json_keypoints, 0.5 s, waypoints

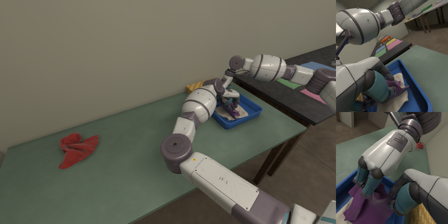R 812 -270 110, -3 -20 -98, 18 96 -20, 2, tips 23 48 152, 31 70 154, 6 71 153. L 720 -242 110, -3 -19 -98, 17 97 -20, 0, tips 24 -52 150, 31 -71 154, 6 -71 153. Base. Camera 284 514 773, 64 -41 -65, -58 -81 -5
{"right": {"points": [815.0, -246.6, 227.4, 809.9, -281.0, 112.0, 813.8, -260.0, 107.7], "thumb": [23.5, 47.8, 151.6], "index": [30.8, 69.5, 154.2], "middle": [5.8, 70.6, 153.1]}, "left": {"points": [723.6, -219.3, 227.9, 721.3, -232.7, 108.3, 717.9, -252.0, 112.2], "thumb": [23.7, -51.6, 150.1], "index": [30.7, -71.4, 153.7], "middle": [5.9, -70.6, 152.7]}, "base": [0.0, 0.0, 0.000]}

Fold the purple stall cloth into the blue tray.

{"right": {"points": [814.6, -251.8, 285.4, 812.0, -270.0, 166.4, 815.7, -250.4, 165.0], "thumb": [24.2, 66.0, 144.5], "index": [29.7, 54.9, 148.2], "middle": [6.1, 65.7, 150.9]}, "left": {"points": [723.7, -223.6, 287.3, 723.6, -222.4, 166.9, 720.1, -242.0, 168.3], "thumb": [24.3, -64.6, 145.0], "index": [29.8, -58.4, 148.6], "middle": [6.1, -67.0, 151.0]}, "base": [0.0, 0.1, 0.000]}
